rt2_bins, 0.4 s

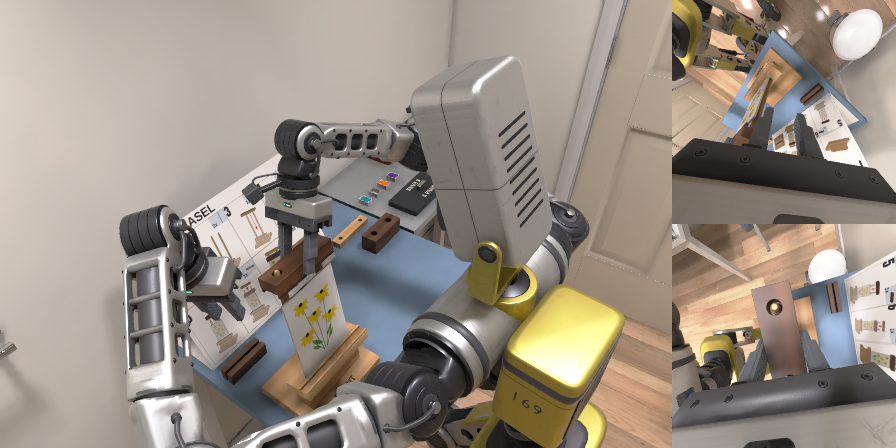R 338 143 1108, -19 33 -93, 98 8 -17, 43. L 333 296 1120, -2 -31 -95, 85 49 -18, 30. Base. Camera -173 549 1722, 55 -54 -64, -73 -68 -5

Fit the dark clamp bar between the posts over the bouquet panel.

0 127 128 125 128 128 128 178 128 128 128 128 128 128 186 128 128 128
